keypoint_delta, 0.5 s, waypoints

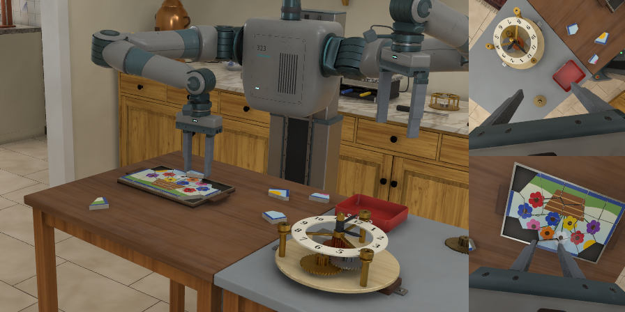R -85 567 1708, -1 100 0, -88 -1 48, 56. L 376 324 1351, 0 100 0, -27 0 96, 125. Base. Camera 607, 1 29 96, 100 -4 0

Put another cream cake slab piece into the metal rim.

R498507499496500503504500497 L500500500502501500500500499 B499499500
